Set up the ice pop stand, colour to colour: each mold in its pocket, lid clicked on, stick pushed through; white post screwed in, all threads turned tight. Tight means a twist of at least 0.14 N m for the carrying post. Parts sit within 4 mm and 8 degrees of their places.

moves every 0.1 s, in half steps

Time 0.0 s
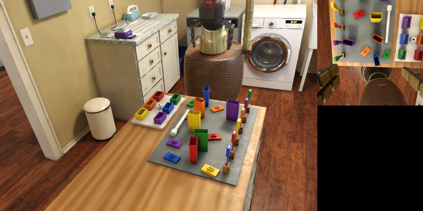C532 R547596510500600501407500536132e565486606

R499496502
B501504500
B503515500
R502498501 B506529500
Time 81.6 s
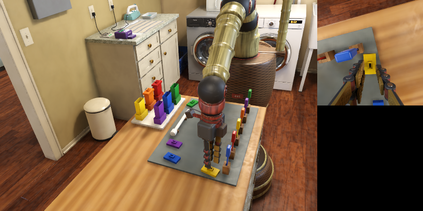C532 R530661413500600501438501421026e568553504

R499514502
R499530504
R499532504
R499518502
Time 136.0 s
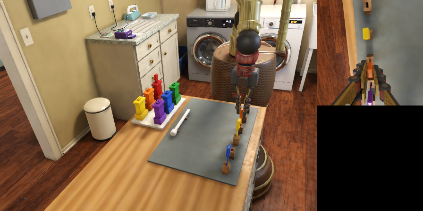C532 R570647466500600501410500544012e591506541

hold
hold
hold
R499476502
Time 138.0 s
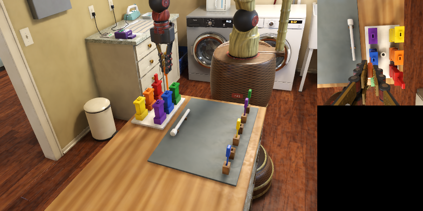C532 R494614513501600499411501545011e569496571

R391486572
R408504559
R438528541
R468534521
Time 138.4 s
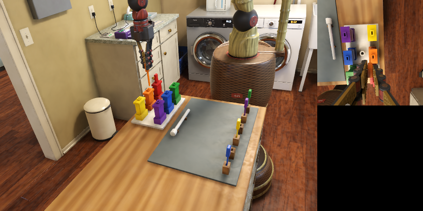C532 R474615526501600499411501545011e557500572

R491516506
R501500502
hold
hold
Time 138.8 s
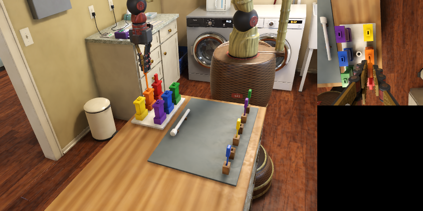C532 R473618527500600500411500545011e556501572

hold
R502498501
R504498499
hold
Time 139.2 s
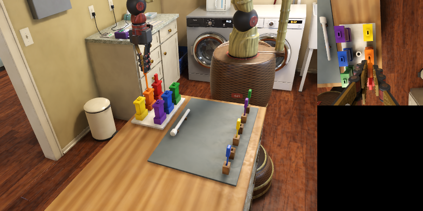C532 R473618527500600500411500545011e556502572

R504496501
hold
hold
R504498501
R504500501
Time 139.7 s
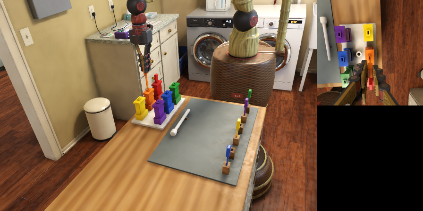C532 R473618526500600500411500545011e556502572

R504502501
R502502501
R502504501
R502504501
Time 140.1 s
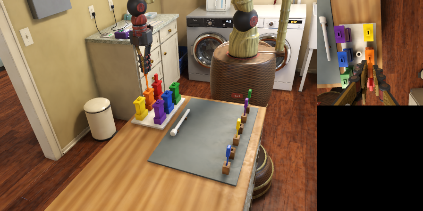C532 R473620526500600500411500545011e556502572

hold
hold
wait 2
R504496501
R507494502
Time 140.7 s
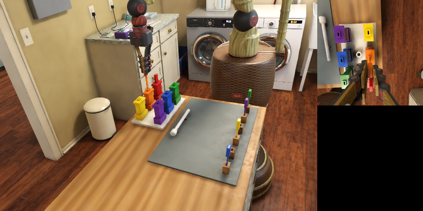C532 R473620526500600500411500545011e556502572

hold
hold
R502498501
hold
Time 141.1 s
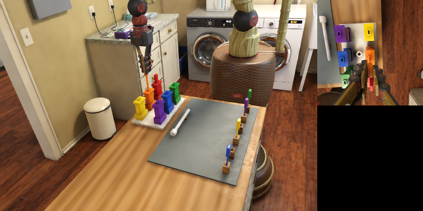C532 R474620526500600500411500545011e556502572

R502504501
R502518501
R505540503
R505560503
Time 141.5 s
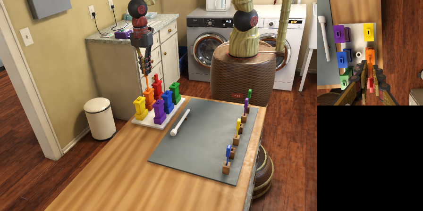C532 R473623526500600500411500545011e555503571

R504574501
R504576501
R505566503
R507554504
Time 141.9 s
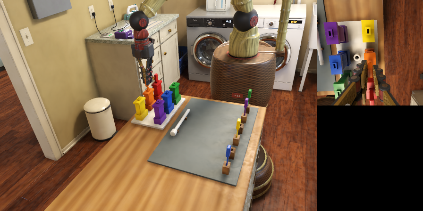C532 R473635526500600500411500545011e550508569

R507540504
R507528502
R507522502
hold
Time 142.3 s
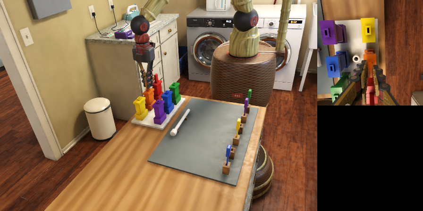C532 R474639526500600500411500545011e549509568

R505516503499500498500
R505508503
R504502501
hold
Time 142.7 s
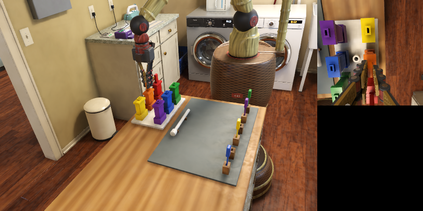C532 R473639526501600500411501545011e549509568

R505502503
hold
hold
R502496501
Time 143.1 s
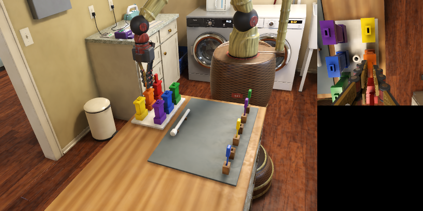C532 R473639526500600500411501545011e549509568

hold
hold
hold
R504496501501500502517
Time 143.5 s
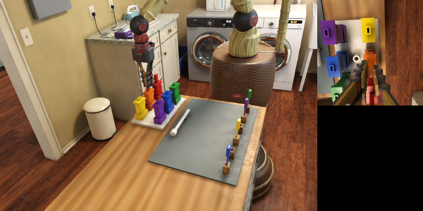C532 R473639526501600500411501545011e549509568

hold
R502496501500500500500
hold
hold
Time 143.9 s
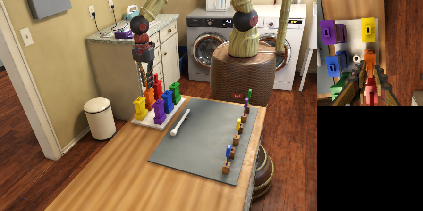C532 R473639527501600500411501545021e549509568

hold
hold
hold
R502484501
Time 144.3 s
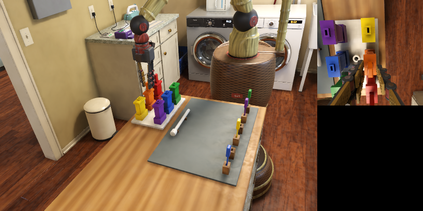C532 R473639527501600500411501545028e549509568

R504450501
R518430489
R552440460
R583466431
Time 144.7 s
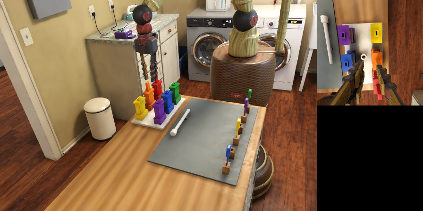C532 R480627521500600500411500545028e556503569

R596488417
R598502415
R598506415
R598506417
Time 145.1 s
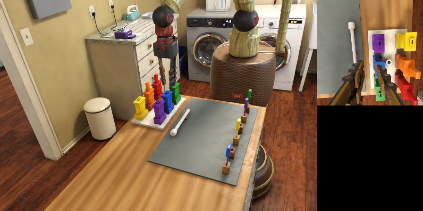C532 R501627501500600501411500545028e566501563

R600504416
R602504414
R602504414
R600506414499498498500
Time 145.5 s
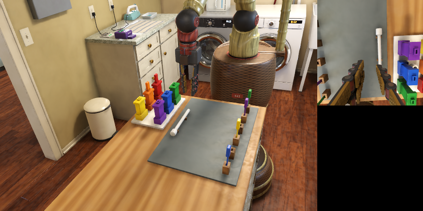C532 R523629483500600501411499545028e574501555

R600506414
R600506414
R600506414
R598506415
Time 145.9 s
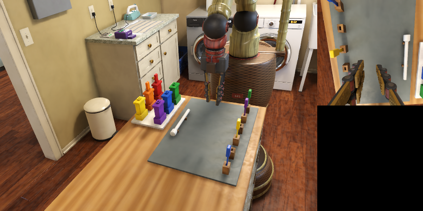C532 R544631463500600502410499545028e581504545

R596508415
R586514424
R565526446
R538528470
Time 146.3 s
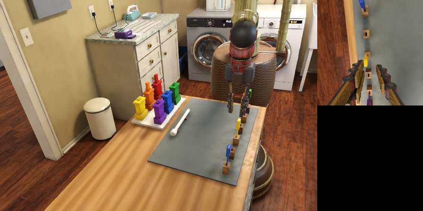C532 R561635449500600502410499544028e587509535

R513516488
hold
hold
hold
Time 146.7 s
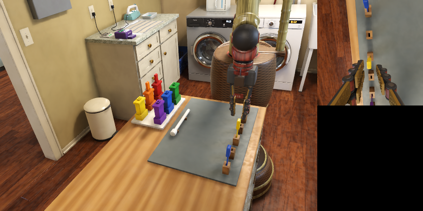C532 R562637448500600501410500544028e587511533

hold
hold
R497498503
R495498503
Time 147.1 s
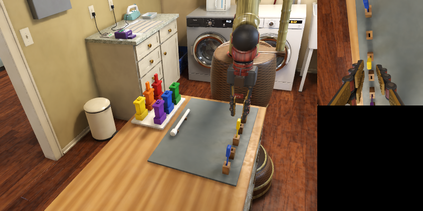C532 R562637448500600501410500544028e587511533

hold
hold
hold
R499514502
R499532502
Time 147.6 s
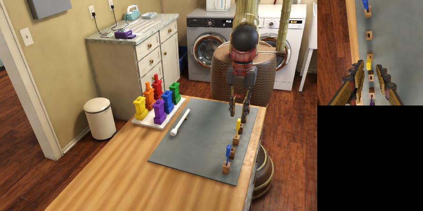C532 R561637448500600501410500544028e587511533

R499538502
R499532502
R499524502
R499516504
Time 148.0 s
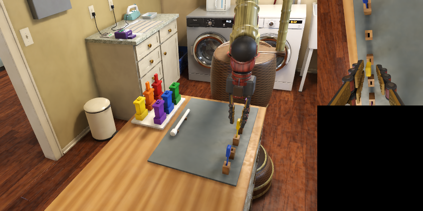C532 R561646448500600501410500544028e586515530

R499506502
hold
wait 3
R499496504
R499494504
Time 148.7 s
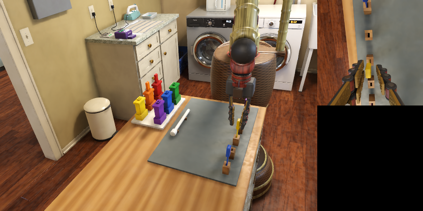C532 R561647448500600501410500544028e586515529

hold
hold
hold
R499498502499500498472
hold
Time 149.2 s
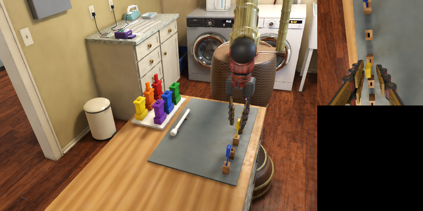C532 R561647448501600501410500544028e586515529

R499496504
hold
hold
hold
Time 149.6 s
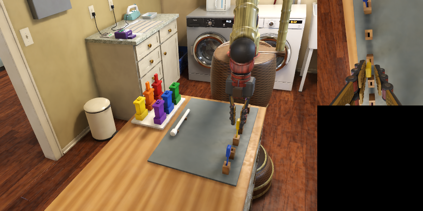C532 R561647448501600501410501544015e586515529

hold
hold
hold
hold
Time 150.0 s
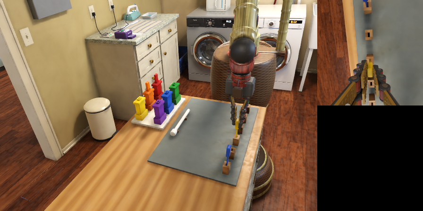C532 R561647448501600501410501544011e586515529

R499476502
R499438502
R483410513
R453406533
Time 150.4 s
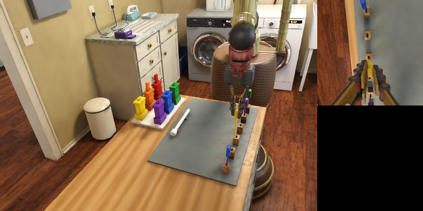C532 R560636448501600500410501544011e586510534

R420424552
R398450562
R387470567501500502500
R386478569
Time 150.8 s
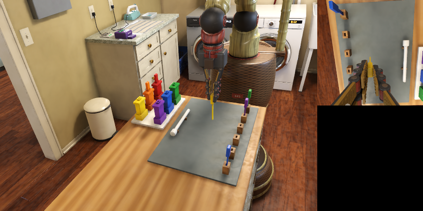C532 R537624462501600500410501544011e580504544

R386476569
R386476569
R386476569
R388476570
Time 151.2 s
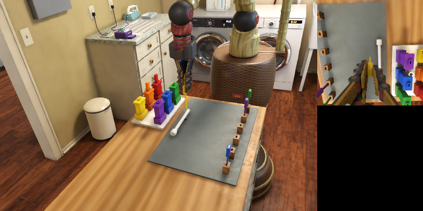C532 R512619477501600500410501544011e571503552

R388476570
R388476568
R388476568
R388476568
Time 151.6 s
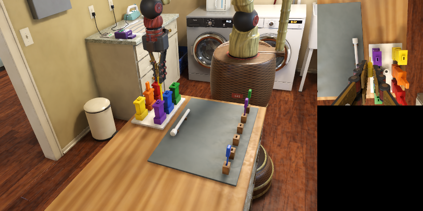C532 R490615490502600500410502544011e561504557

R390480568
R390486568
R409502557
R440526538
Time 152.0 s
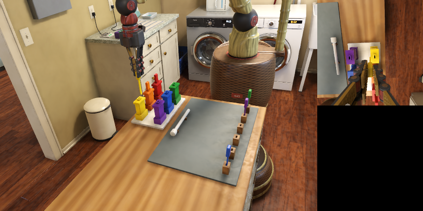C532 R467613504502600499410502544011e549509561

R472532520
R495516505
hold
hold
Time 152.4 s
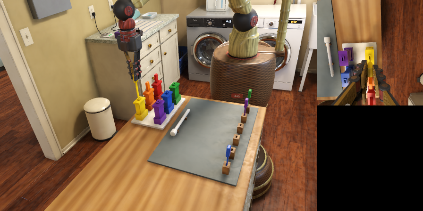C532 R463618506501600500410501544011e546511561

R502496501
hold
hold
R504498499
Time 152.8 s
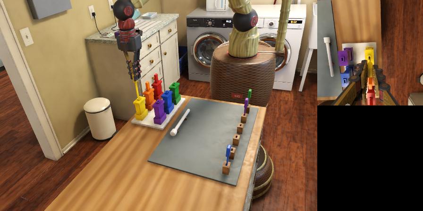C532 R463618506501600500410501544011e546511560

hold
R506496500
hold
hold
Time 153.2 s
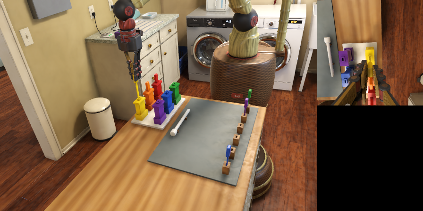C532 R463618506501600500410501544011e546511560

R503500503
R503504503
R505504503
R504502501
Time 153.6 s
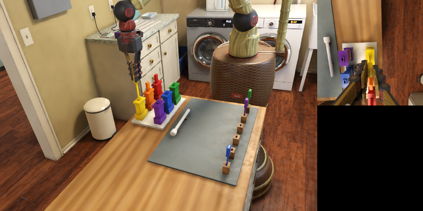C532 R463619506501600500410501544011e546512560

R502500501
R502502501
hold
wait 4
R504496501
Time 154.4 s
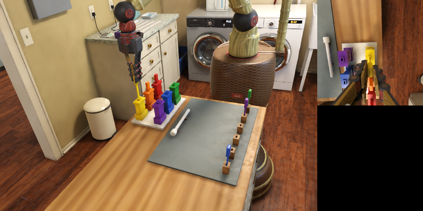C532 R463620506501600500410501544011e546512560

hold
hold
hold
R504510501
R504526501
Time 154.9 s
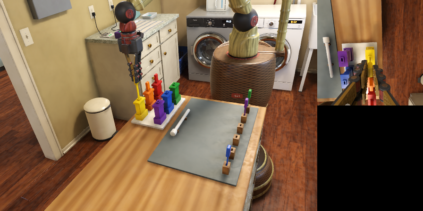C532 R463621506501600500410501544011e546512560

R505552503
R505570503
R504576501
R505572503
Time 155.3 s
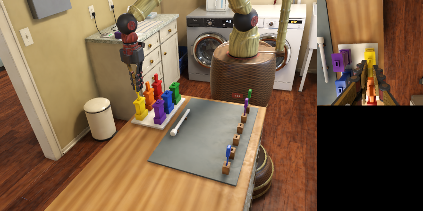C532 R463633506501600500410501544011e543516558

R507560502
R507548504
R507534504
R507524504
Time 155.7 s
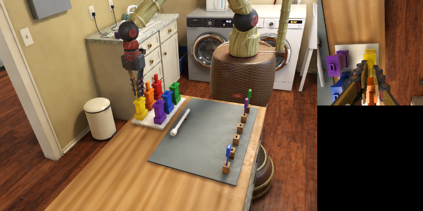C532 R464639506500600500410500544011e541519557

R507526502
R507524502
R505514503
R505506503
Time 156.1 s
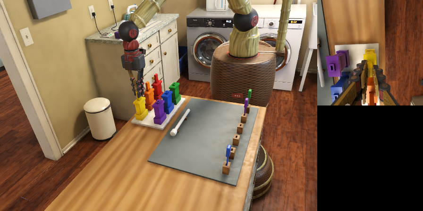C532 R463639506501600500410500544011e541519557

R505504503
R505504503
hold
hold
R502496501
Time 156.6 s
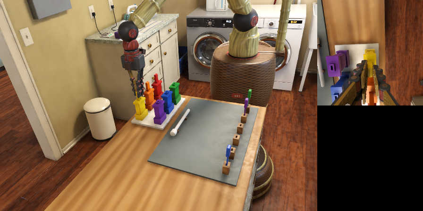C532 R463639506501600500410501544011e541519557

hold
hold
R505496503
R505496503500500500517
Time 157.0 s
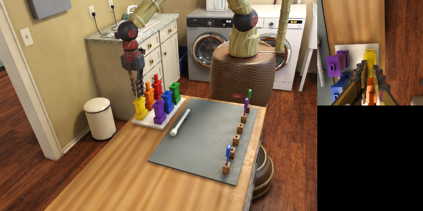C532 R463639506501600500410501544011e541519557

hold
hold
hold
hold
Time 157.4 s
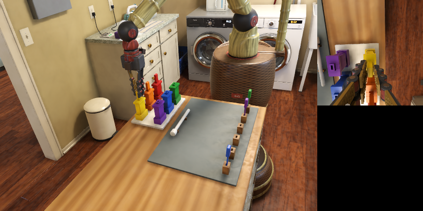C532 R463639506501600500410501544019e541519557

hold
hold
R502474501
R504444501
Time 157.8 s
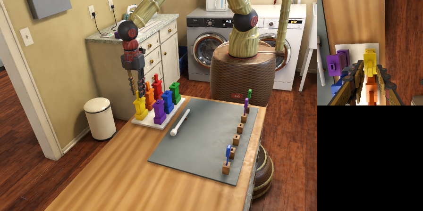C532 R464638507501600500410501544028e542518557

R535432501
R579446500
R609468499
R623490495
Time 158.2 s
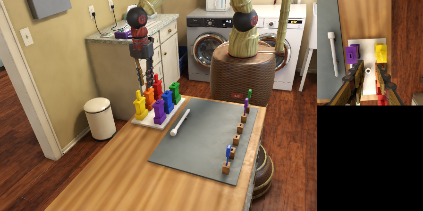C532 R477626506500600500410500544028e554507561

R625502496
R623506497
R623506497
R625504496
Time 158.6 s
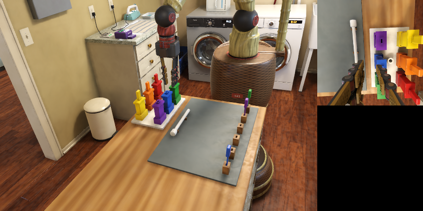C532 R501627505500600500410500544028e569500565

R627504496
R627504496499502498500
R627504496
R625502496
